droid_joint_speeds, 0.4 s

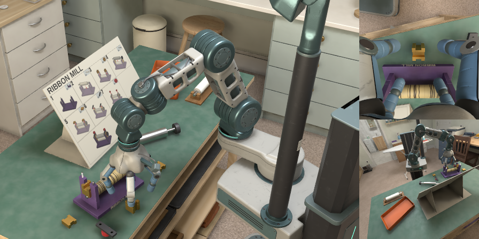R joints -14 -69 19 101 0 60 29, 271 424 86, 0 1 -100, 59 80 1, 91, tips 0 -56 157, 55 0 157, 0 55 157, -55 0 157. Torso joints 509. Base. Camera -579 1028 1090, 59 -55 -59, -67 -74 2

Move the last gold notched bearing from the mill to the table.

[-0.26, 0.51, 0.18, -0.78, 0.01, 0.60, -0.26, 0.41, 0.000, 0.000, 0.000, 0.000, 0.000, 0.000, 0.000, 0.000, 0.000, 0.000, 0.000, 0.000, 0.000, 0.000, 0.000, 0.000]
